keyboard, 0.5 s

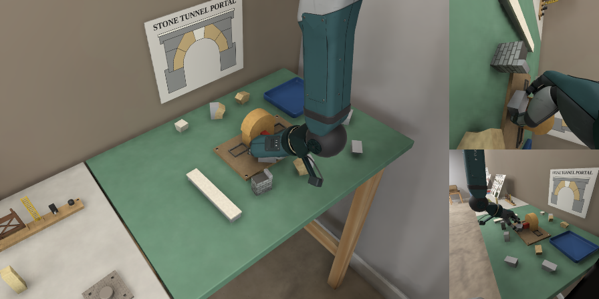R 75 626 647, 9 76 65, -99 0 14, 26, tips 15 18 124, 15 73 125, 6 44 69. Base. Camera 655, -4 69 73, 100 5 0

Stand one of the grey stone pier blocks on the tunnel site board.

> a1 r21 s4 l1 x15 middle 0 1 -1
